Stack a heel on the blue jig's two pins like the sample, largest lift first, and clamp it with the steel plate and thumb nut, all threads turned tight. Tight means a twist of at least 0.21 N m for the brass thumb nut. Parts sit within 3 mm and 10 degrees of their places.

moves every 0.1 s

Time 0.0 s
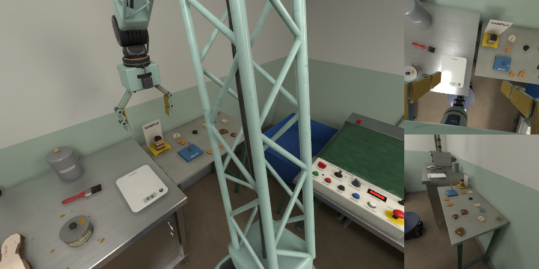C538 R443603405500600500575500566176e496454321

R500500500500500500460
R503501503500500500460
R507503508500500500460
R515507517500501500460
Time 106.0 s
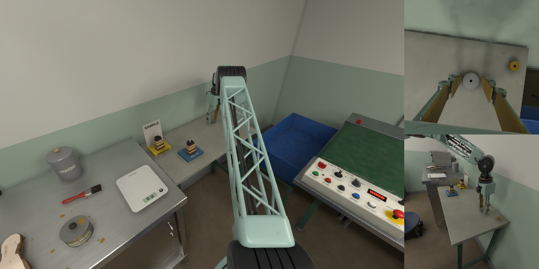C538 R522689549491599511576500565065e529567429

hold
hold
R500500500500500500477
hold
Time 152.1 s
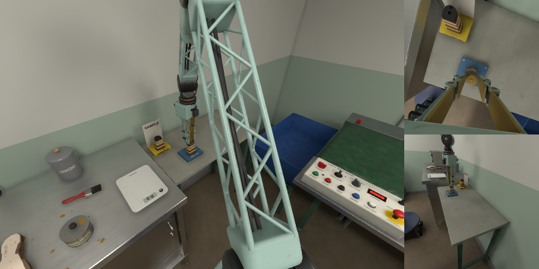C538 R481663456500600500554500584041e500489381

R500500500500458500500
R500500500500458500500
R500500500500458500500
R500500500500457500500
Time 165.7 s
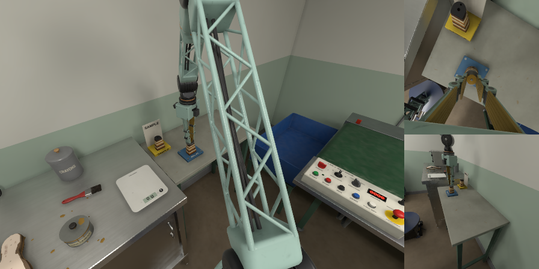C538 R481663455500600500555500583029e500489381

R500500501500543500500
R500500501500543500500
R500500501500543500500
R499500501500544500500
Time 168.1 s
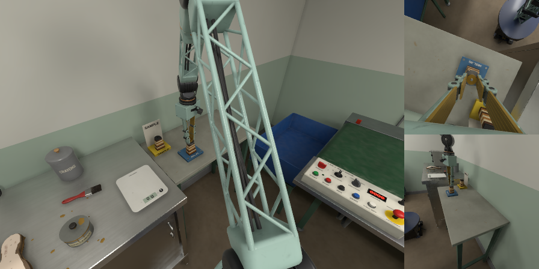C538 R481664456500600500441500419030e500489381

hold
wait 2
R500500500500517500500
R500500500500535500500
R500500500500534500500
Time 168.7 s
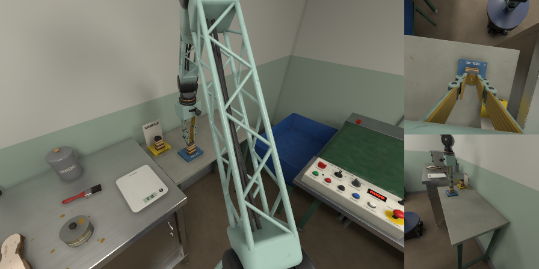C538 R481664456500600500424500436029e500489381

R500500500500517500500
hold
hold
R500499500500501500520
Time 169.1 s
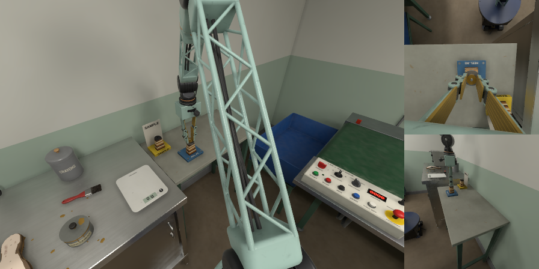C538 R481664456500600500415500447029e500489381

hold
hold
R500500500
R500500500
R500495500
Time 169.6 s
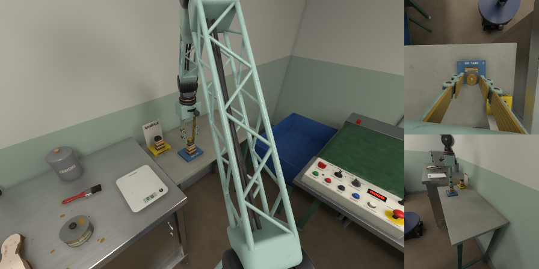C538 R481663456500600500415500448050e500489381

R500488500500500500540
R500475500
R500465499
R501456497
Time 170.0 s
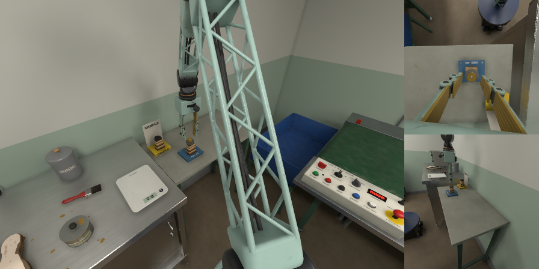C538 R481655456500600501415500448067e501484376

R502455493
R504458486
R506464480
R506473478
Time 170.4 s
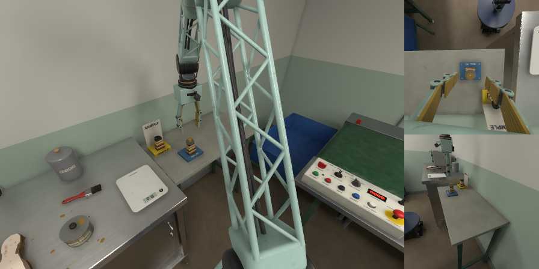C538 R482637450500600501415500448090e504474364

R506480479
R504488485
R503493490
R501498496
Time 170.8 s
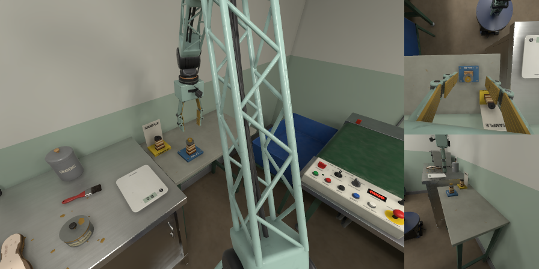C538 R484631444500600501415500448090e506469357

hold
hold
hold
hold
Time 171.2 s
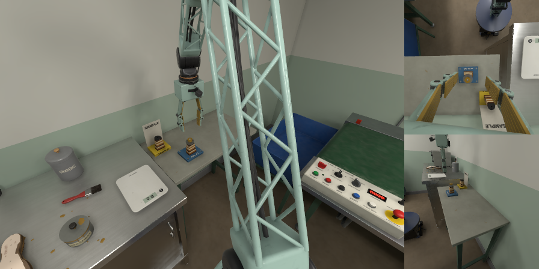C538 R484631443500600500415500448090e506469357

hold
hold
hold
hold
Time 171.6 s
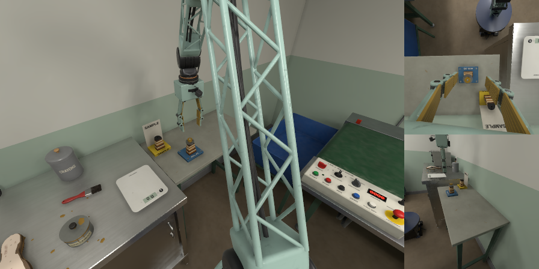C538 R484631443500600500415500448090e506469357

hold
hold
hold
hold
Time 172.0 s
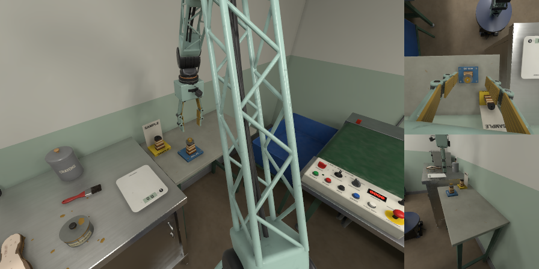C538 R484631443500600500415500448090e506469357

done
